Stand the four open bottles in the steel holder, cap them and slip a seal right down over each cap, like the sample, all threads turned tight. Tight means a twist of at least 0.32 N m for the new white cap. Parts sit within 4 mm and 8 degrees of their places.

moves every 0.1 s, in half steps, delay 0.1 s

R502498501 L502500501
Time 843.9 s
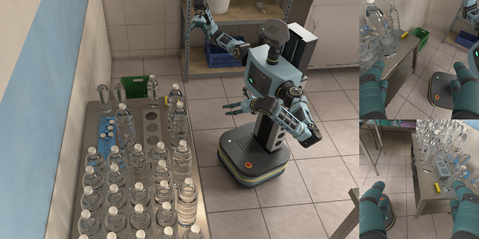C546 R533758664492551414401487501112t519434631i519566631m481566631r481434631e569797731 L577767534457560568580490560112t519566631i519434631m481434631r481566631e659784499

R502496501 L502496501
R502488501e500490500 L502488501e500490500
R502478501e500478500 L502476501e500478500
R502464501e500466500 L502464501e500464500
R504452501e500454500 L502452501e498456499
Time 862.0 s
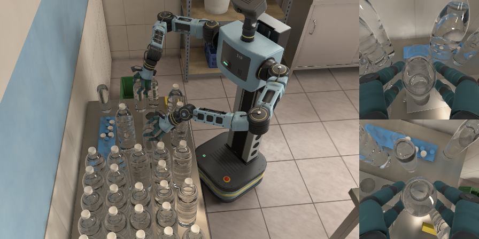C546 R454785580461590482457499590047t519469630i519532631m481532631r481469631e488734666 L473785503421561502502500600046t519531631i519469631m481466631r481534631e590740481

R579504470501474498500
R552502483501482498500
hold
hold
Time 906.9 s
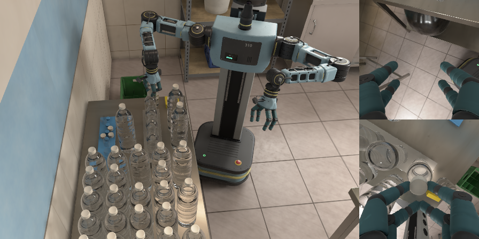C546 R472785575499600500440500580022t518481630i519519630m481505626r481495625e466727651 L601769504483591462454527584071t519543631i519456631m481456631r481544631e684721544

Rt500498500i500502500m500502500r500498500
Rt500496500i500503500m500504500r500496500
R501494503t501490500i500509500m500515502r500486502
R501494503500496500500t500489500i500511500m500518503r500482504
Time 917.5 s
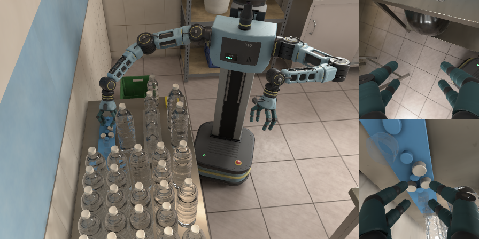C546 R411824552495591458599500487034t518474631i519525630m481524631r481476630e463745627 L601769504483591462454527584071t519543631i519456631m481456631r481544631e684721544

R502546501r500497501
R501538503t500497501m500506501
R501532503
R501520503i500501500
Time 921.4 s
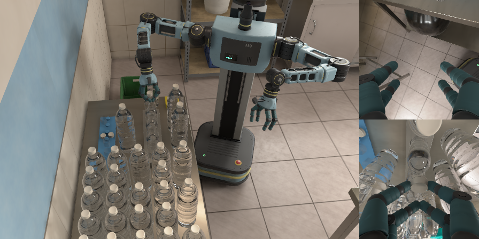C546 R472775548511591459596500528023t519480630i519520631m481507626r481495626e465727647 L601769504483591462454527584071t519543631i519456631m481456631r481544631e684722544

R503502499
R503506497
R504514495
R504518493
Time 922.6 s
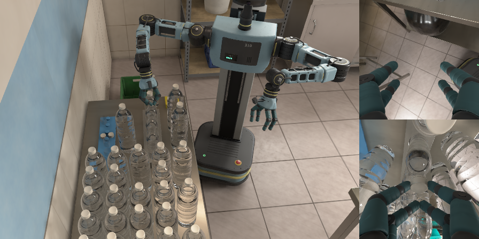C546 R473780547517591461592500540023t519480631i519520631m481507627r481494626e464728645 L601769504483591462454527584071t519543631i519456631m481456631r481544631e684722544

R505510504500452500500t500515494i500476489m500491495r500508495
R505512504500460500500t500517493i500472486m500488493r500512493
Rt500519492i500468483m500485491r500515491
Rt500520492i500464480m500482489r500518489
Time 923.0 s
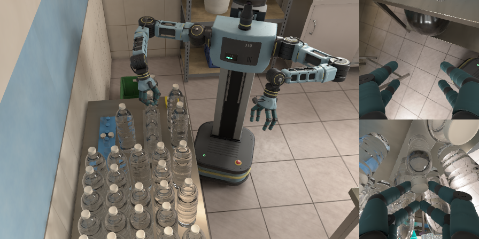C546 R474780547526591467578500563023t519482629i519521631m481506626r481495626e463730642 L601769504483591462454527584071t519543631i519456631m481456631r481544631e684722544

R502508501501496498500t500522490i500461476m500479486r500520486
hold
hold
Rt500522491
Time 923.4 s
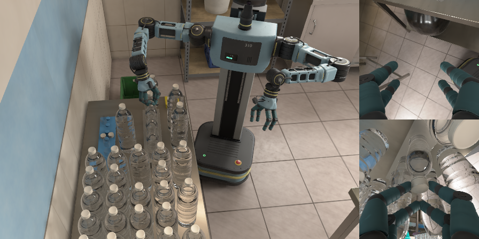C546 R474780548528591468574500567022t518482629i519521631m481506626r481496625e463731641 L601769504483591462454527584071t519543631i519456631m481456631r481544631e684722544

R502502501
R502490501
R502482501
R502476501
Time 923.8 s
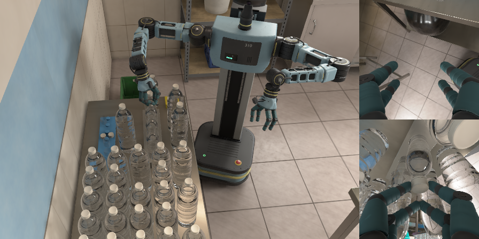C546 R474780548528591469574500567022t518482629i519520631m481506626r481496625e463731641 L601769504483591462454527584071t519543631i519456631m481456631r481544631e684722544

R502476501500504500500t500518493i501468483m500486492r500513492
R502480501500516500500t500512497i501477490m500495498r500505498
R500486500500536500500t500509498i501481493m500499500r500501500
R498490499500560500500
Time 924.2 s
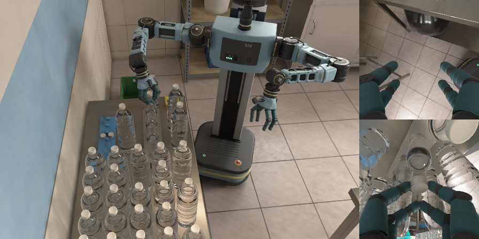C546 R474777547528591468576500565023t518481630i519520630m481506626r481495625e463730641 L601769504483591462454527584071t519543631i519456631m481456631r481544631e684722544

R495492503500568500500i501482493m500498499r500502499
R495490509500560500500t500513496i501480492m500495498r500504498
R496488513498540499500t500516494i501476489m500491495r500508495
Rt500518493i501473487m500488493r500512493
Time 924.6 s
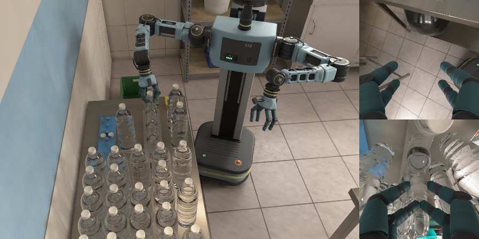C546 R473776547516591461593500537023t518480631i519519630m481507627r481494626e464728645 L601769504483591462454527584071t519543631i519456631m481456631r481544631e684722544

Rt500517493i501474487m500490494r500510494
R501498503500502500500t500511497i501482493m500498499r500502499
Ri501482493
Ri501482493
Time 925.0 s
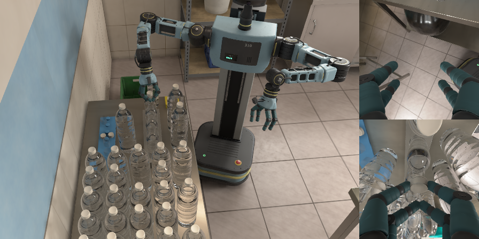C546 R472775548513590459596500529023t518480630i519519630m481507626r481495626e465726648 L601769504483591462454527584071t519543631i519456631m481456631r481544631e684722544

R502500501i501482493
R502504501
R503508499
R503514497
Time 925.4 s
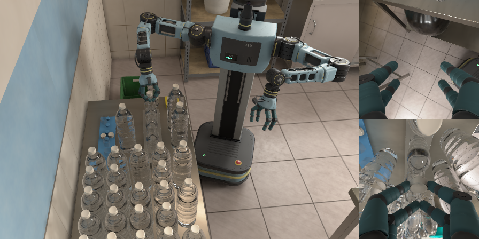C546 R472775548513590459596500529023t518480631i519519630m481507626r481494626e465727647 L601769504483591462454527584071t519543631i519456631m481456631r481544631e684722544

R504518495
R504518495501500503500
R503514497
R504510499500494500500
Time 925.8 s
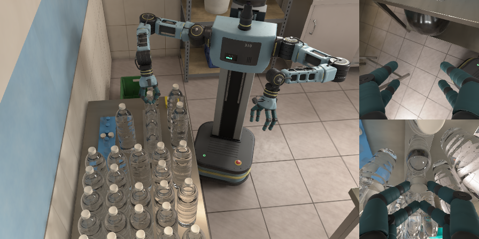C546 R472778547512591459596500529023t518480631i519519630m481507626r481494626e464727646 L601769504483591462454527584071t519543631i519456631m481456631r481544631e684722544

R504508501500484500500
R503508503500472500500
R505508504500460500500
R505508504500452500500
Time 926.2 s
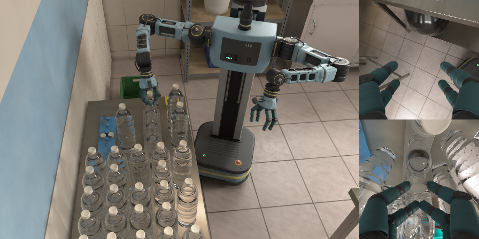C546 R473779547515591461594500535023t518480631i519519630m481507626r481494626e464728645 L601769504483591462454527584071t519543631i519456631m481456631r481544631e684722544

R505508504500448500500
R505508504500454500500t500513496i501480492m500495498r500504498
R505508504500462500500t500516494i501476490m500491496r500508496
R505504504500476500500t500511496i501482493m500497499r500502499
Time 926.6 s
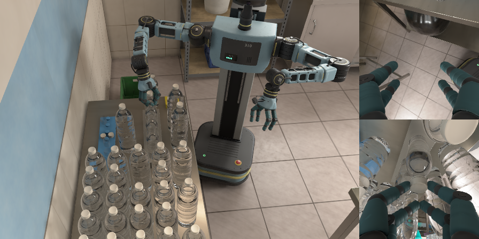C546 R473781548525591466581500559023t518480631i519519630m481507626r481494626e463730643 L601769504483591462454527584071t519543631i519456631m481456631r481544631e684722544

R503502503i501482493
Ri501482493
Ri501482493r500503499
hold
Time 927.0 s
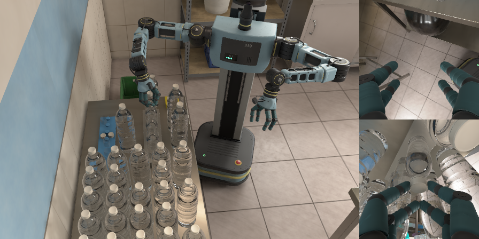C546 R474782548529591469574500567023t518480631i519519630m481507627r481494626e463730641 L601769504483591462454527584071t519543631i519456631m481456631r481544631e684722544

hold
Rt500506498i500491497m500499499r500502499
Rt500500501i500500501m500499500r500500499
Rt500498500i500502500m500502500r500498500
Rt500496500i500504500m500504500r500496500
Rt500490499i500510499m500515502r500485502
R501498503502498501500t500490500i500510500m500518503r500482504
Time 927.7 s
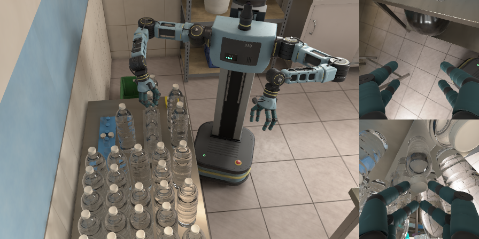C546 R474782548529591469574500567030t518477631i519522631m481509627r481491626e463731641 L601769504483591462454527584071t519543631i519456631m481456631r481544631e684722544

R504500501505486506500t500495500i500506500m500517503r500483504
R506500502511470512500m500511502r500488503
R508502500515454519500m500507501
R510502503518444524500m500504501r500496501
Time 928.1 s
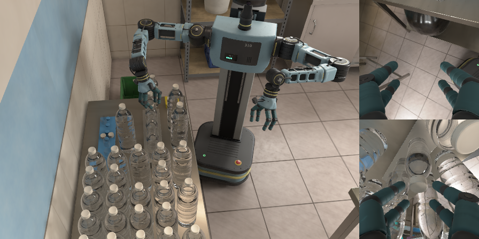C546 R474782548528593475567500574044t518470631i519530631m481527630r481473630e463732639 L601769504483591462454527584071t519543631i519456631m481456631r481544631e684722544

R511502504518438529500
R511502506516436530500r500498500
R510502507513436533500
R510504509511436533500r500499500
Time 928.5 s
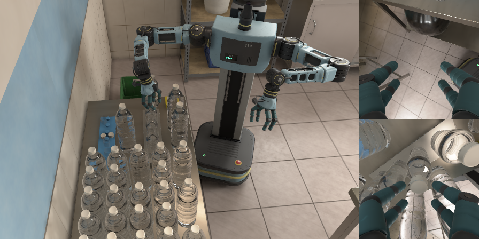C546 R475783549519598492539500592044t518470631i519530631m481530631r481471631e462736630 L601769504483591462454527584071t519543631i519456631m481456631r481544631e684722544

R510504509509442532500
R508502509506450527500
R506502506502466520500
R503500505
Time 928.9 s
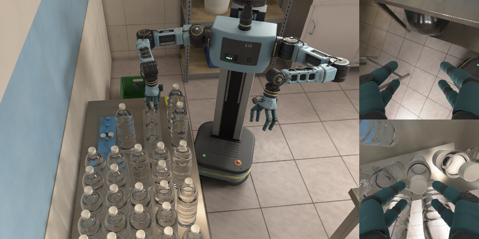C546 R476784550503600500508500600044t518470631i519530631m481530631r481470631e462738625 L601769504483591462454527584071t519543631i519456631m481456631r481544631e684722544

hold
hold
hold
R502500501500500500500t500506500i500495500m500495500r500506500
Rt500512500i500489500m500488500r500512500
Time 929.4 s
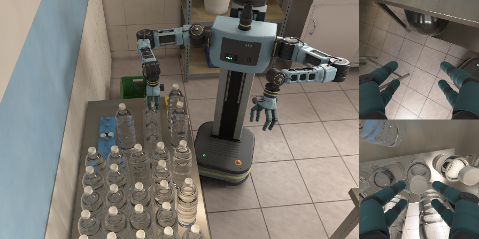C546 R476784550500600500503500600044t518470631i519530631m481530631r481470631e462738625 L601769504483591462454527584071t519543631i519456631m481456631r481544631e684722544

Rt500512500i500489500
R501498503t500511500i500489500m500489500r500512500
Rt500502499i500497499m500497499r500503499
Rt500513494i500479491m500482492r500519491
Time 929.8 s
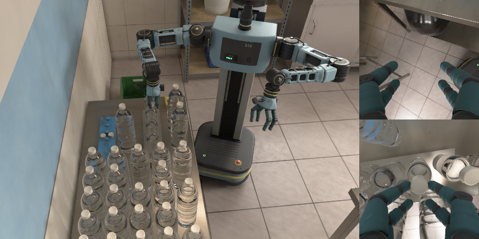C546 R476784550500600500502500600026t518480632i519522631m481518631r481482631e462739625 L601769504483591462454527584071t519543631i519456631m481456631r481544631e684722544

Rt500524487i500463479m500468481r500532480
Rt500529484i500458473m500464475r500536475
Rm500475482r500525482
Rt500526488i500462478m500479487r500521487
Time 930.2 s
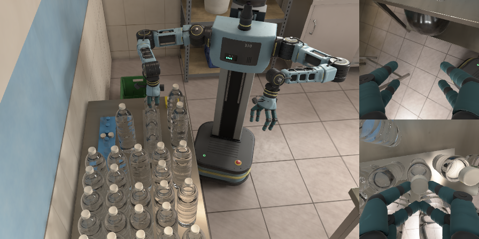C546 R476784550500600500502500600023t518481630i519520630m481505625r481496625e462739625 L601769504483591462454527584071t519543631i519456631m481456631r481544631e684722544

Rt501520492i500469485m500486493r500513493
Rt501514496i500477491m500494498r500506498
hold
Rm500493497
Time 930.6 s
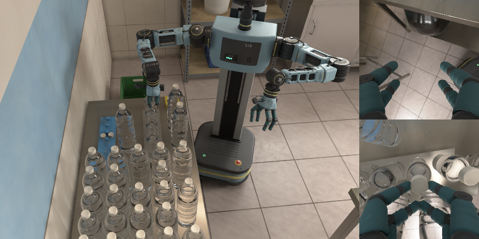C546 R476784550500600500502500600024t519481630i519521631m481506626r481495626e462739625 L601769504483591462454527584071t519543631i519456631m481456631r481544631e684722544

hold
R501502503
R501506503500502500500
R502510501500514500500
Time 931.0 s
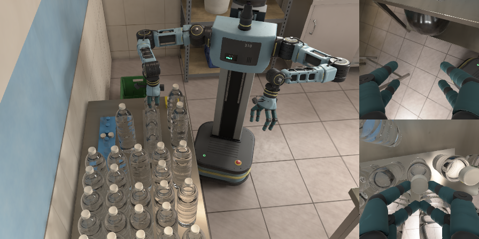C546 R476784550500600500502500600024t519481630i519521631m481506626r481495626e462739625 L601769504483591462454527584071t519543631i519456631m481456631r481544631e684722544

R501512496500532500500t500517494i500474489m500490495r500509495
R499512491500562500500t500520492i500470486m500486493r500514493
R495512488501592498500t500523490i500466482m500482489r500518489
R490510484501618498500t500525488i500462479m500479486r500521486
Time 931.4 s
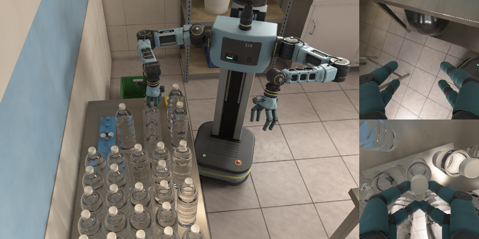C546 R476784549499600500523500597023t519481630i519520630m481506626r481495626e462739624 L601769504483591462454527584071t519543631i519456631m481456631r481544631e684722544

R488510486501632498500t499528486i500459475m500475483r500524483
R483510486501640498500t499530484i500456470m500472479r500527479e502506488
R482510490501644498500e501500490
R479510493500646500500t501529485r500527480
